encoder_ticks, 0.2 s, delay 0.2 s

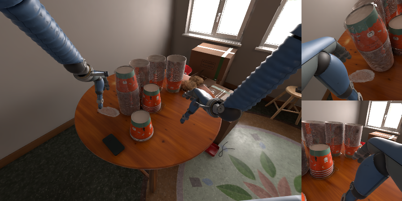R joints 125 24 7 124 -10 53 10, 692 -266 961, 36 37 -85, 91 -32 25, 154, tips 26 -17 196, 37 167 198, 7 168 200, -22 169 194. L joints 132 -3 0 97 5 2 -3, 794 238 1005, 0 0 -100, -100 0 0, 154, tips 26 17 196, 37 -167 198, 7 -168 200, -22 -169 194. Torso joints 342. Head -5 39. Camera 107 -9 1516, 77 -6 -64, -8 -100 0
3473,2318,2127,3456,1933,2646,2163,154,26,-17,196,37,167,198,7,168,200,-22,169,194,3546,2017,2052,3148,2108,2076,2019,154,26,17,196,37,-167,198,7,-168,200,-22,-169,194,342,1996,2495

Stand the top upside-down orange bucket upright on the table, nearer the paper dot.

3232,2309,2205,3437,1776,2955,2412,154,26,-17,196,37,167,199,7,168,200,-22,168,194,3546,2016,2052,3149,2108,2075,2020,154,26,17,196,37,-167,198,7,-168,200,-22,-169,194,342,1996,2494
